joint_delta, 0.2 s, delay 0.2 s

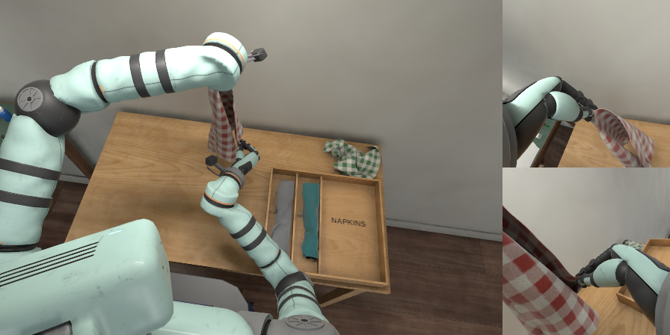R joints 26 9 -38 112 -9 -101 163, 523 -73 224, 85 36 -39, 39 -92 0, 0, tips 12 39 105, 18 42 105, 3 40 105. L joints 112 26 -74 75 111 -130 161, 560 -6 439, 24 -10 -97, -70 -70 -10, 0, tips 12 -41 104, 19 -43 106, 3 -38 104. Torso joints 310. Base. Camera 52 -138 985, 47 3 -88, 14 -99 3

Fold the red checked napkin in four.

R470572538562568618387500t505531483i496479488m501489494 L472535516559479518465500t505474485i496521489m501508495
